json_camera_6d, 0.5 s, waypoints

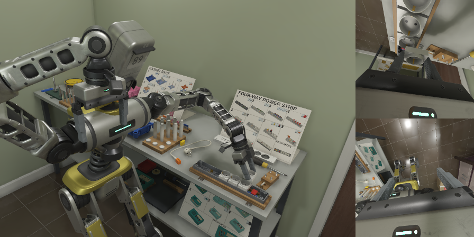R -183 23 649, -5 89 45, -64 31 -70, 110. L 314 237 1130, 36 92 14, 58 -34 74, 52. Base. Camera 793, 5 -89 -45
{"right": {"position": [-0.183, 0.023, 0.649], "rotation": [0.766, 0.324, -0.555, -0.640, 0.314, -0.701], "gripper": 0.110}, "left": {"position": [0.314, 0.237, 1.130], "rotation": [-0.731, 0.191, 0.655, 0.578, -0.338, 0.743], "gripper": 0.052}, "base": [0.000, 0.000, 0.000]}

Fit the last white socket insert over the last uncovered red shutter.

{"right": {"position": [-0.183, 0.024, 0.649], "rotation": [0.766, 0.326, -0.554, -0.641, 0.314, -0.701], "gripper": 0.110}, "left": {"position": [0.333, 0.266, 1.092], "rotation": [-0.707, 0.182, 0.683, 0.614, -0.319, 0.722], "gripper": 0.042}, "base": [0.000, 0.000, 0.000]}
